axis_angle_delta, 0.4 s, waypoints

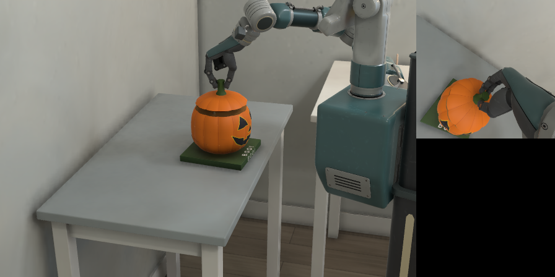R 522 -118 211, 0 1 -100, 97 24 1, 14, tips 15 28 124, 24 57 126, 6 56 125, -10 42 56, -22 42 51. Base. Camera -503 1350 841, 54 -74 -41, -81 -58 -2

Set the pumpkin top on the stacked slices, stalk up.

position: 0.1 0.0 -0.4; rotation: 0.06 0.21 0.98 0.5; gripper: 0.0; thumb: 0.2 1.5 -0.4; index: -0.2 -0.9 -0.3; middle: 0.0 -0.7 -0.3; ring: 0.0 -0.1 0.1; little: 0.0 0.0 0.0
base: 0.0 0.0 0.0
